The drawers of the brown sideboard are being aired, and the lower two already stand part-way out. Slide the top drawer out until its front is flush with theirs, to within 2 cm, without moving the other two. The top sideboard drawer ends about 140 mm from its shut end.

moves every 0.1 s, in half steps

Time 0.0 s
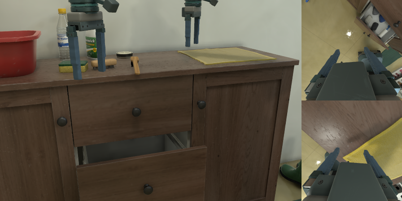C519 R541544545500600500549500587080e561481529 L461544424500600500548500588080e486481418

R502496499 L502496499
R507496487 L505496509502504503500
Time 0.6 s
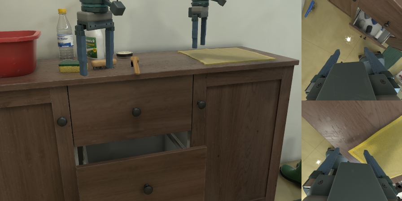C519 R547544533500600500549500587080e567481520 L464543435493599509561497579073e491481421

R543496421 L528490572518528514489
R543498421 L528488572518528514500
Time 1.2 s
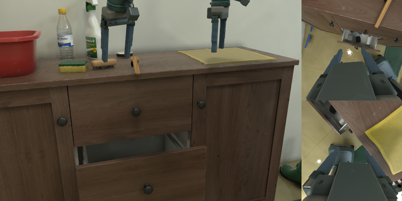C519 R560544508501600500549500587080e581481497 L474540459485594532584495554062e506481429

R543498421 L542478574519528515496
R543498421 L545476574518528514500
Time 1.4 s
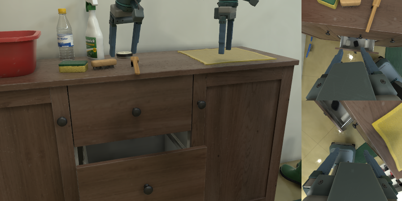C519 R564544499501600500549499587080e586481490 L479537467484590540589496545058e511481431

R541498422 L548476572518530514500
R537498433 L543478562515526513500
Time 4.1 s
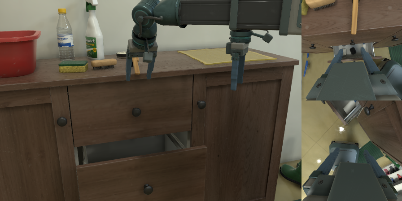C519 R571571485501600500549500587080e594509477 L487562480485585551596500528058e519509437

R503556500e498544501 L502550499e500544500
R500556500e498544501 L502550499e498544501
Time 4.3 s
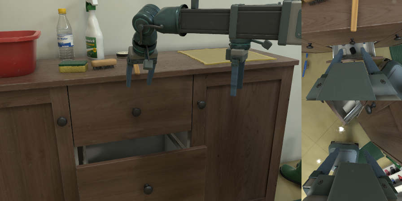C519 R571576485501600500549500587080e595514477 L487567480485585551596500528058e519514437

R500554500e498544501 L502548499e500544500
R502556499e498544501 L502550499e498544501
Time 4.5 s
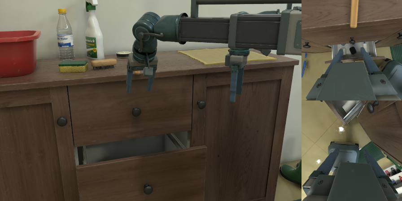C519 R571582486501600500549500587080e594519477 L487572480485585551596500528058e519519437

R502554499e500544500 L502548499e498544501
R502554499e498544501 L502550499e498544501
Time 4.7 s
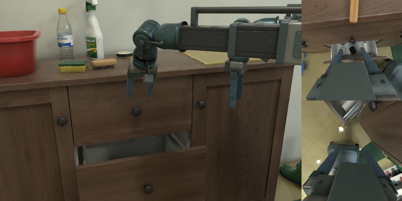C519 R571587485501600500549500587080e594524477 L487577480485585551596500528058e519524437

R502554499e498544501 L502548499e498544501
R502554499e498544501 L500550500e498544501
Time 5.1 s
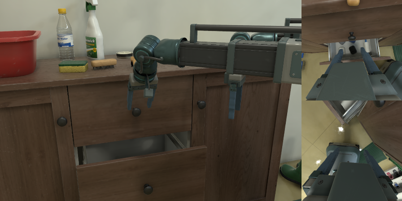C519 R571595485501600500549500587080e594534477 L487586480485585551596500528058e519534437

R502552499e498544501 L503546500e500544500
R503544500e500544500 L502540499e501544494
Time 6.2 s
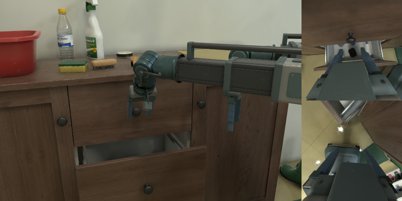C519 R571607485501600500549500587080e594544477 L486596487485583553596500528055e517544442

L487496555
L490496543
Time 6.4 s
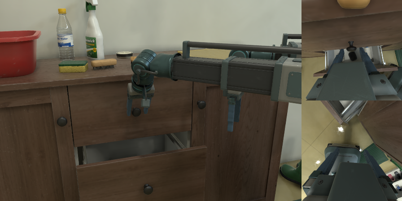C519 R571607485501600500549500587080e594544477 L484596493485583553596500528051e516544448

L494494525
L497494515
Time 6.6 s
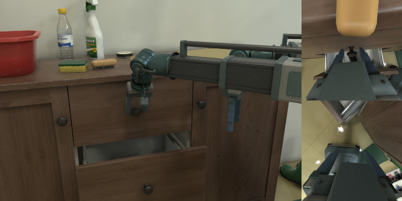C519 R571607485501600500549500587080e594544477 L483596497485583554596500528051e515544450

hold
hold
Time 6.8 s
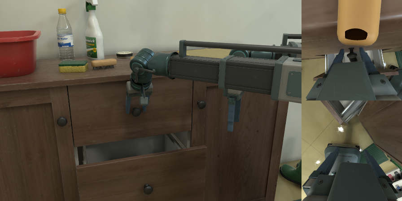C519 R571607485501600500549500587080e594544477 L483596497485583554596500528051e514544451

L502496499500500500473
hold
hold
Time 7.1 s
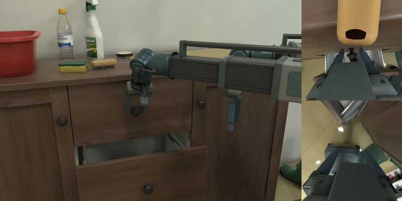C519 R571607485501600500549500587080e594544477 L483596497485583554596500528051e514544451

hold
hold
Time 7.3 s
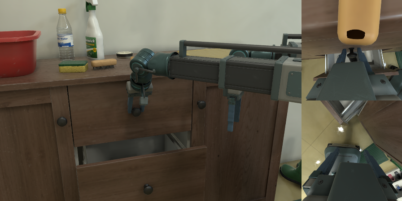C519 R571607485501600500549500587080e594544477 L483596497485583554596500528034e514544451

hold
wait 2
L505496491
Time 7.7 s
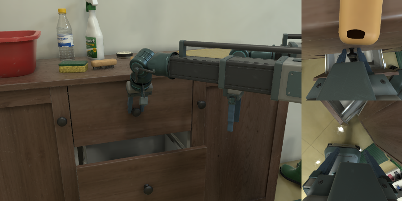C519 R571607485501600500549500587080e594544477 L483596497485583554596500528034e514544451

L507496479
L514496456
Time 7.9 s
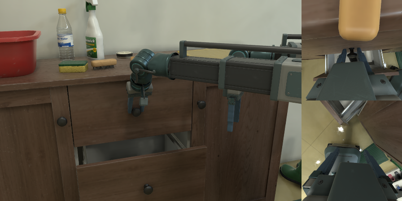C519 R571607486501600500549500587080e594544477 L483596497484582555596500528035e515544450

L523496432
R503494498 L527498411
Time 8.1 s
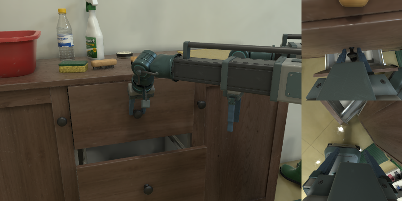C519 R571607486501600500549500587080e595544477 L485596490484582555596500528035e516544445

L531498403
L531498397497500500500
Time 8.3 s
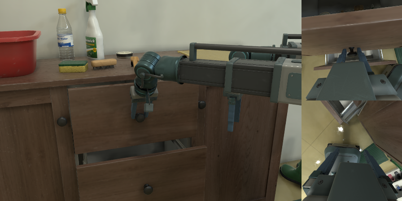C519 R571607486501600500549500587080e595544477 L488596481484582555596500528035e519544438

L530498398
L527498408
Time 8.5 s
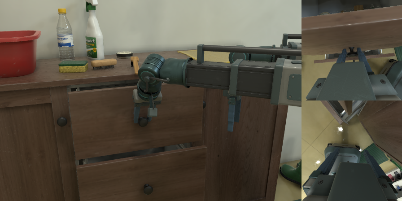C519 R571607486501600500549500587080e595544477 L491596472484582555596500527035e523544429

L523498422
L517500441
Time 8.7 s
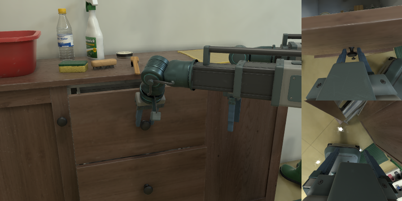C519 R571607486501600500549500587080e595544477 L492596466485582555596500527035e525544423

L512500457
hold
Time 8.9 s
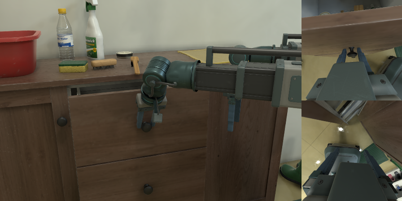C519 R571607486501600500549500587080e595544477 L493596463485582555596500527034e526544420

hold
L505500486
hold
R499496498 L502496499500500500500
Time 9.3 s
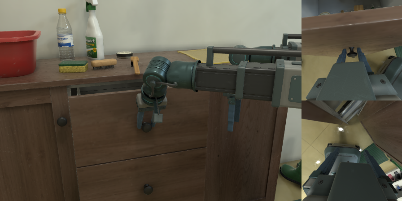C519 R571607486501600500549500587080e595544477 L493596463484582555596500527034e526544420

hold
hold
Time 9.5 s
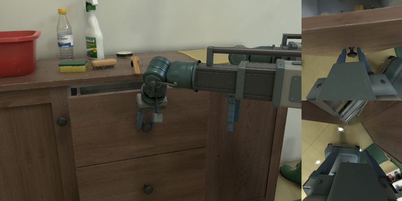C519 R571607485501600500549500587080e594544477 L493596463484582555596500527034e526544420

hold
hold
R502498499
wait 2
L503496500500500500516
hold
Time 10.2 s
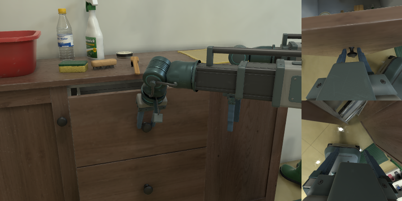C519 R571607485501600500549500587080e594544477 L493596463485582554596500527034e526544420

hold
hold
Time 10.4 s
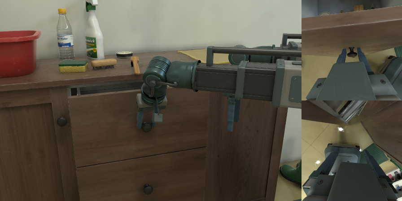C519 R571607485501600500549500587080e594544477 L493596463485582555596500527043e526544420

hold
L500498500
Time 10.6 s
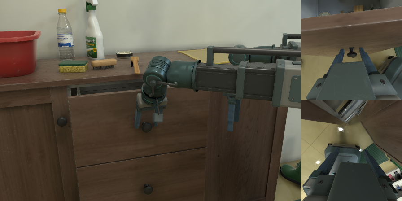C519 R571607485501600500549500587080e594544477 L493596463485582555596500527050e526544420

L500498500500500500530
L505500481
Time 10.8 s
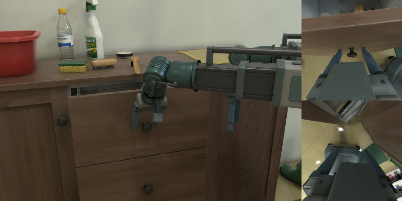C519 R571607485501600500549500587080e594544477 L493596463485582555596500527072e526544420

L514500449497500500500
L521498423
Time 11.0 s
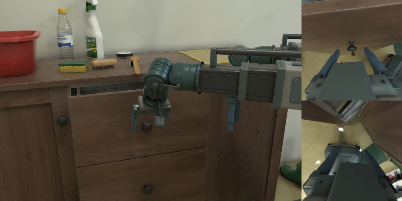C519 R571607485501600500549500587080e594544477 L495596456485583554596500527080e527544416

L527496411
R501496502 L526496419
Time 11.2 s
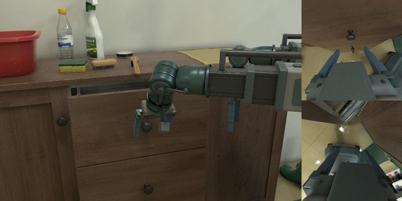C519 R571607485501600500549500587080e594544477 L498596447485583554596500527080e531544408

L519496437
L512498460
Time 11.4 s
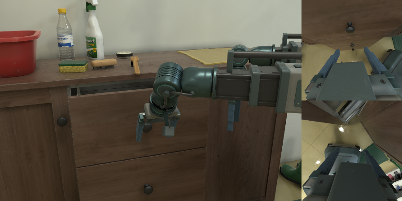C519 R571606486501600500549500587080e594544477 L499596441485583554596500527080e533544403

hold
L502498499500500500500
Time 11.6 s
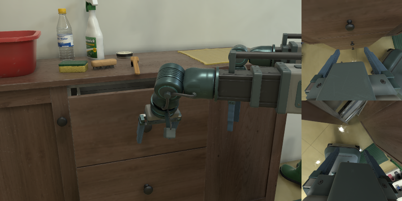C519 R571606486501600500549500587080e594544477 L500596440485583554596500527080e534544401

hold
R502498499
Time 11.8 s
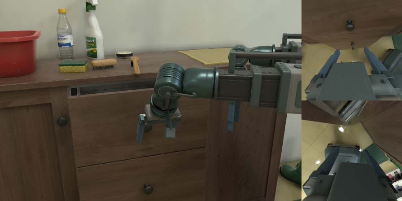C519 R571606486501600500549500587080e594544477 L500596440485583554596500527080e534544401

hold
hold
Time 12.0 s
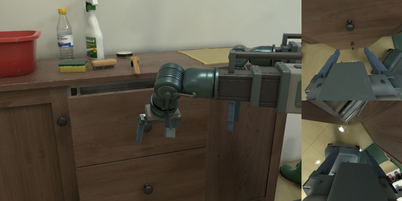C519 R571606485501600500549500587080e594544477 L500596440485583554596500527080e534544401

hold
hold
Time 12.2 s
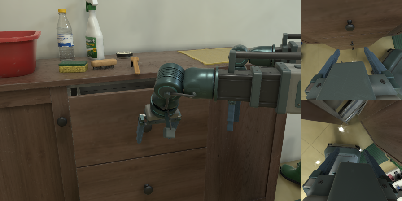C519 R571606485501600500549500587080e594544477 L500596440485583554596500527080e534544401

done
